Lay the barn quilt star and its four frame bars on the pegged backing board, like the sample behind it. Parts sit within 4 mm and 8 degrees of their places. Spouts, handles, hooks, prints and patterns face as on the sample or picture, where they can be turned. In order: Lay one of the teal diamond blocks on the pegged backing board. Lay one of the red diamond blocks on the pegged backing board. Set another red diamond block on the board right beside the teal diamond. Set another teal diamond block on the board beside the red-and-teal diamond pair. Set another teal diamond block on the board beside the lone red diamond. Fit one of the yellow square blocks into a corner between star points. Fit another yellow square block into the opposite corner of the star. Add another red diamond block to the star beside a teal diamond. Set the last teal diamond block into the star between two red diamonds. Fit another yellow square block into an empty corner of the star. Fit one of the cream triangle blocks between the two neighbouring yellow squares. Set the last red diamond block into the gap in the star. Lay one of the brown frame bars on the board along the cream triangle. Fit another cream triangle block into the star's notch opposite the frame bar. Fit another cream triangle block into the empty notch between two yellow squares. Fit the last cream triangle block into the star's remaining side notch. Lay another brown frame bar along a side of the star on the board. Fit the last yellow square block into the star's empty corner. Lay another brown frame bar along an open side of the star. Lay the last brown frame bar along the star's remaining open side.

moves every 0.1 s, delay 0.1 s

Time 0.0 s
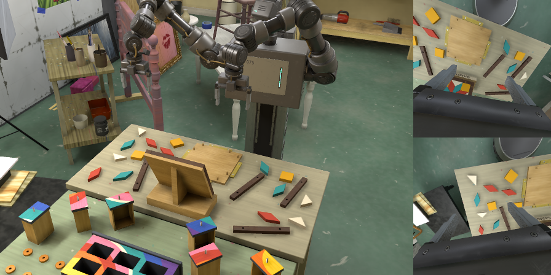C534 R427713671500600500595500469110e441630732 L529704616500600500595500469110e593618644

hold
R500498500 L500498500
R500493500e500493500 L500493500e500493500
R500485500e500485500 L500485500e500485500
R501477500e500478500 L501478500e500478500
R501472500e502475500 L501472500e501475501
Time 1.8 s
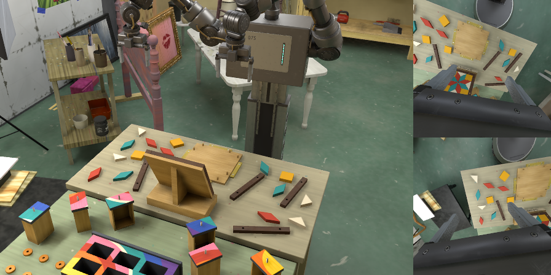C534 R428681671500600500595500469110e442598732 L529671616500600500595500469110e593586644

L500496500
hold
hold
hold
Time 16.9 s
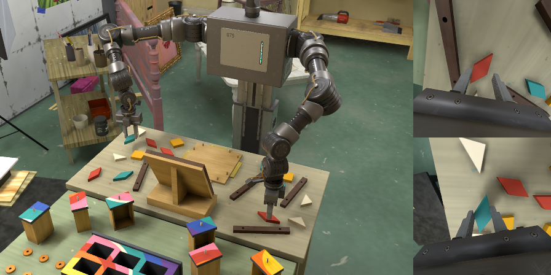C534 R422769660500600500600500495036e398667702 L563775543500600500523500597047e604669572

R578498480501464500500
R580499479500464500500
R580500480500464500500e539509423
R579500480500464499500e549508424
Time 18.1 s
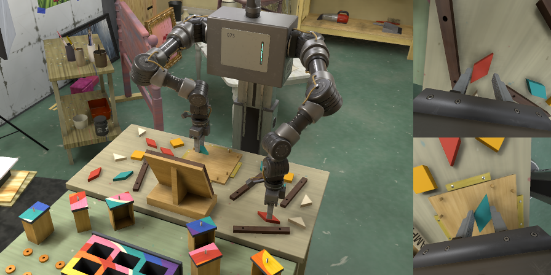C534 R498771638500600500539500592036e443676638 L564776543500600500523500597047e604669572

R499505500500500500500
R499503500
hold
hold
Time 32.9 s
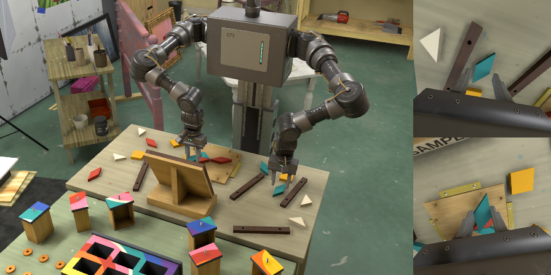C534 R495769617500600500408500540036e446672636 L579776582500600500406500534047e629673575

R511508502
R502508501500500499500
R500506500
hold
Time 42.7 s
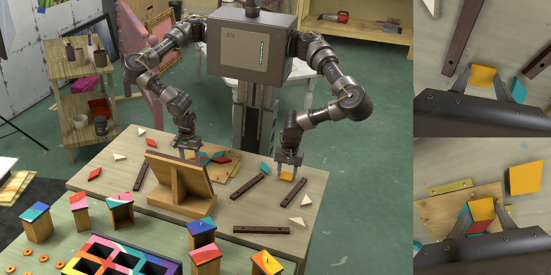C534 R487776620510599496409511539060e432677646 L588780601501600500406500535052e634677577

R504500499 L499481501
R504498499 L492475504500500501500
R502495500 L482474510e479483491
R499489501500499500500 L464480519501501502500e454489489
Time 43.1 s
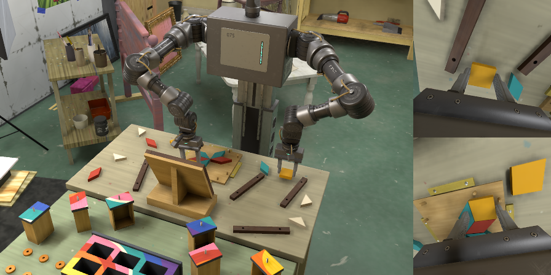C534 R488776620510599496409511539060e433677646 L587773602499600500406500535052e632672575

R495484503500497500488 L449488527501501502500
R483482512499487501500e487481507 L438495533502501503500
R470484525498476502500e475478517 L435498536502501503500
R455490540498462504500 L433499537501502504500
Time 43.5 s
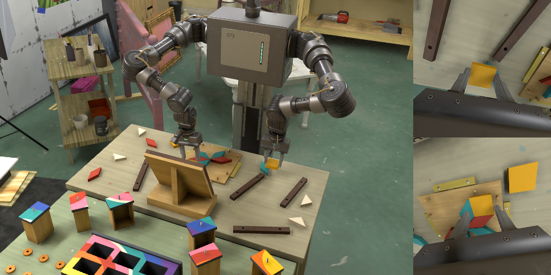C534 R485770623509599496405510530048e428671649 L568769613497600502407496536052e605673573

R445495550498452505500 L433500537501502504500
R438499555498447505500 L433499536501502504500
R437500556499445504500 L437500535501501503500e432506521
R437501556500445504500e455498569 L447501529501501503500e445504521
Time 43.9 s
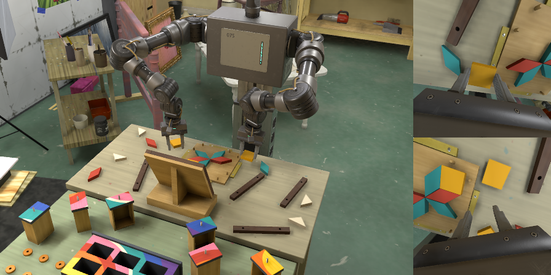C534 R465768642505600498405504469048e411666667 L543769627492600504408492538052e576676579

R440501554500447504500e460500573 L460503521
R449504546500455504500 L477504512
R463508534500466503500e481506551 L491505505
R480512519501480502500e491513530 L499505501500500501500
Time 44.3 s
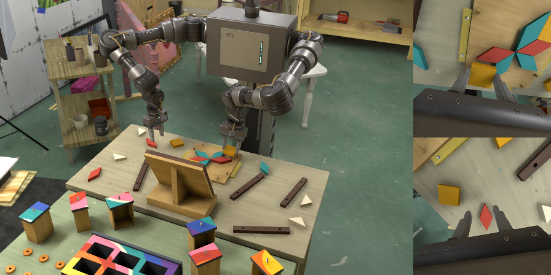C534 R444769662501600499443500418048e400667693 L529770635491599504408490539052e565678584

R491514507501491501500e497513513 L501504499
R498513501e500510502 L501502499
R500510500e500507500
hold
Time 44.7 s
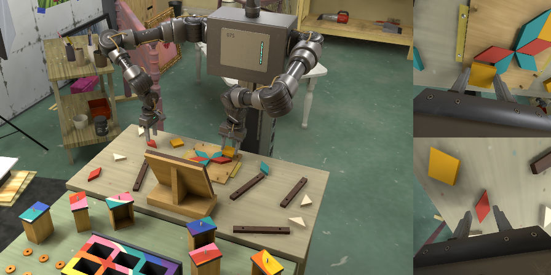C534 R440774665500600500454501411048e399671696 L529771635490599504409489539052e566679584

hold
R500500500
hold
hold
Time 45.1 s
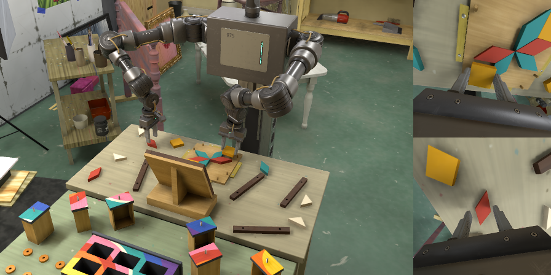C534 R440775665500600500453500412048e399672696 L529771635490599504409489539052e566679584

R500501500 L501501500
R500502500 L501503500
R500505499 L502505500
R501507499 L501507500
R501508500 L500508499
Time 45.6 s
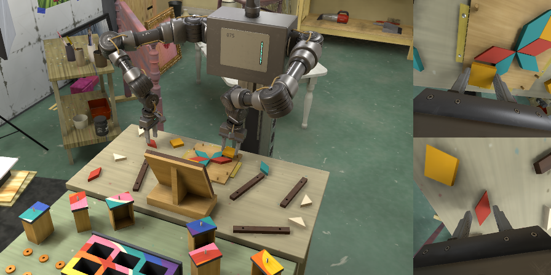C534 R440777665500600500453500412048e400673695 L530772635490599504409489539052e566680584

R500508500 L499509499
R500507500 L498508499
R500506500 L498506500
L498503499
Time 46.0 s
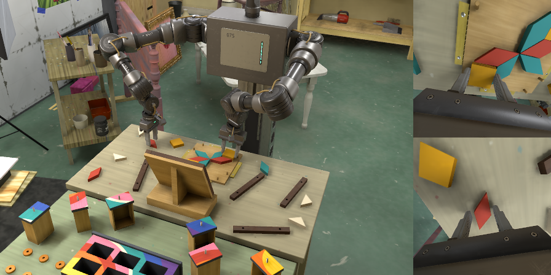C534 R440779665500600500453500412048e400675695 L529776635490599504409489539052e567683585

R500502500500500500485 L499502499500500500510
L499501500500500500508
hold
hold
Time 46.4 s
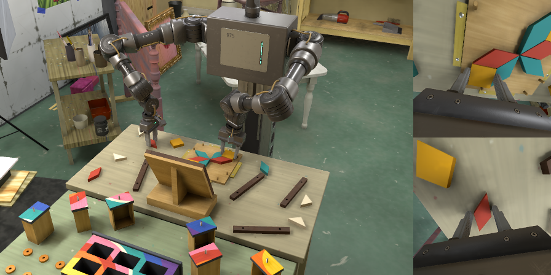C534 R440780665500600500453500412036e400675695 L529776635490599504409489539060e567683585

R500498500
R500490500 L499500501
R502480499 L497500501
R508473495500502500500 L497498501
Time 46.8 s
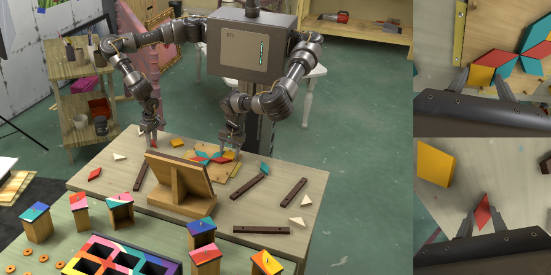C534 R440778665500600500453500412036e399673696 L529777635490599504409489539060e566683585

R518472488500505500500 L499495501
R534479476500510500500 L501489500
R550488465500514500500e529496433 L504484498500500500488
R560496459501517500500e541502422 L512482493500498499500
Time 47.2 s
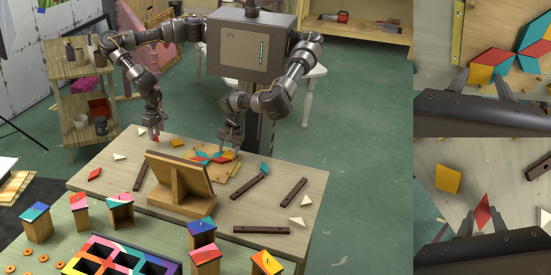C534 R448769659501600500446500416036e404670682 L528774636490599504409489539060e566681585

R564498456501518500500 L524484489500497498500
R566499455500518500500 L536490484500495497500
R566499456499518500500 L545496481499494497500
R566500457499519500500 L550499478499493496500
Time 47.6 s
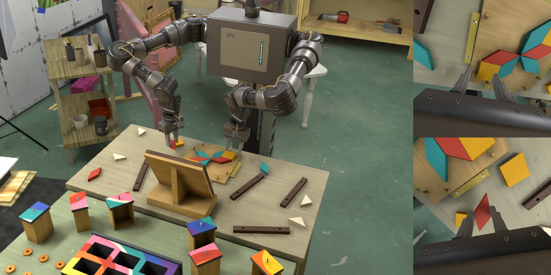C534 R472768641500600501428501431036e423672654 L537769631492600504407492535048e575676580

R565500457500519500500e562504452 L551500477499493496500e544493486
R564500456500519500500 L550500477499493496500
R561500457500517500500 L549502479499493496500
R551502465499514500500 L541505483499494496500
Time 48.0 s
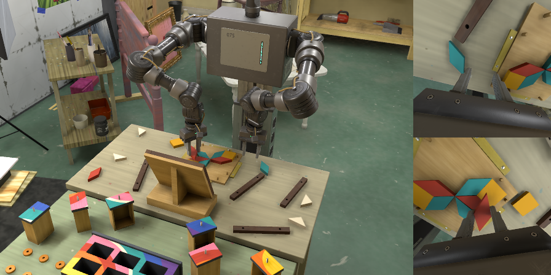C534 R496769624500600501413501451036e446674636 L556769621497600501403496526048e592674574

R538504475499511500500 L530508487499496497500
R521507486 L517512493
R508508494500503499500 L507514497
R501507498 L501513500
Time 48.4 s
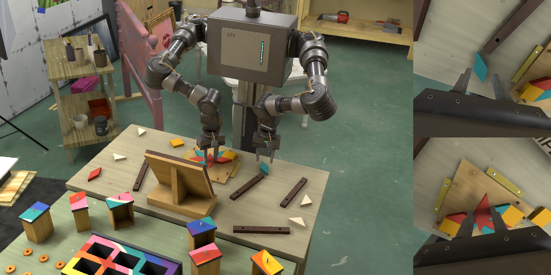C534 R509770614500600501408500462036e457677632 L567772616500600500402500521048e602677574

R499505500 L499509500
L499505500
R500501501
hold
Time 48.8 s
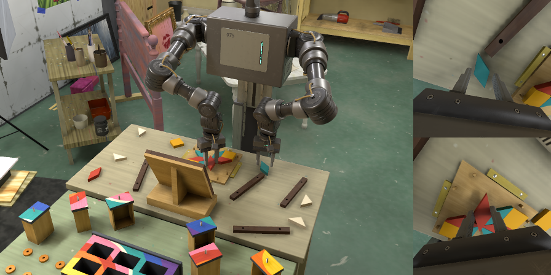C534 R509772614501600501407501463036e457678632 L567775616500600500402500521048e602679574

L500500500500499500500
hold
hold
R500503499499500501500 L500502501
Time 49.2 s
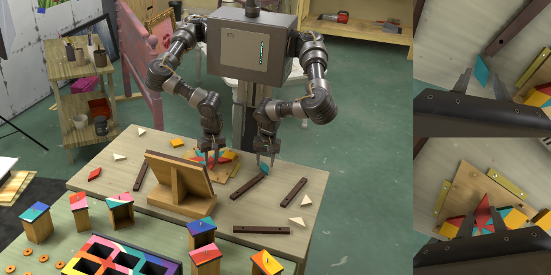C534 R509772614501600501407501462036e457678632 L567776616500600500402500520048e602679574

R499506499 L500504501
R499509499 L500507500
R499509499 L500508500
R499509500 L500508500
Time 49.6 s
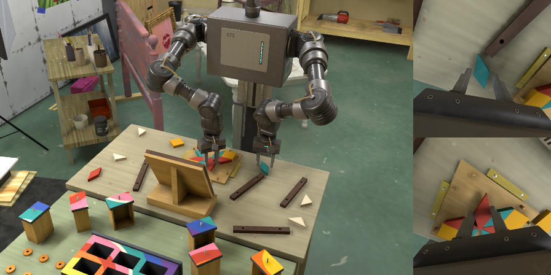C534 R509775614500600500407500462036e458680632 L567777616500600500402500521048e603681574

R499507501 L500507500
R498505501
R499503501500501500510 L500503500500500500485
R499502500500501500508
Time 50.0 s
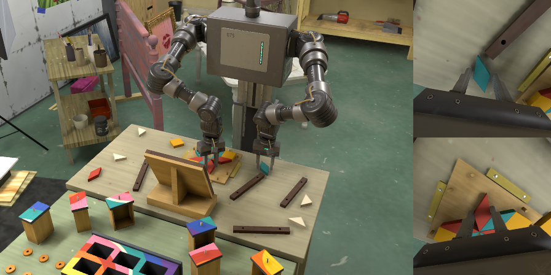C534 R508777614500600500407500462036e458681633 L567780616500600500402500521048e603683575

R500501500500500500500
hold
hold
hold
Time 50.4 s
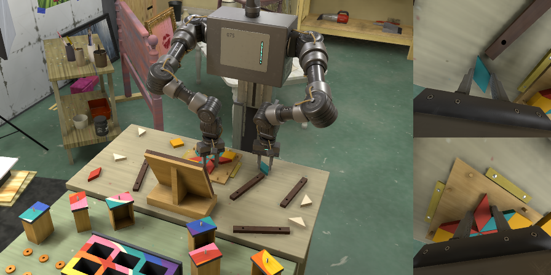C534 R508778614500600500407500463044e458681633 L567780616500600500402500521036e603683575

R500498501 L500498500
R500492500 L500490500
R498484500 L499481500e493482497
R492479501500496500500 L492474500499497500500
R482479502500491500519 L481474500500494500500
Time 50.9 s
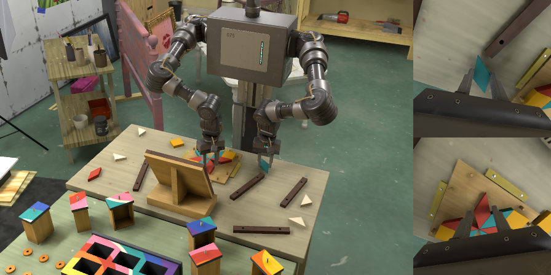C534 R508773614500600500408500461044e456678633 L566774616500600500402500519036e601678574

R464484502500483500500 L463480500500487500500
R448491504500477500500 L446488499500482500500
R437497505501472500500 L435495499500478499500
R433499505501469499500e452484526 L431498499500477500500
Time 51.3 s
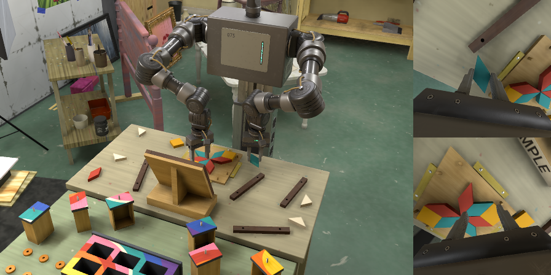C534 R491768616500600500422500438063e442672639 L549769616500600500400500498036e585673576

R434500505501469499500e455485528 L432500499500477500500
R438501505500470500500e460486528 L436501499500478501500
R449504504500475500500 L446502500500481501500
R460508503500481500500 L459504500500486501500
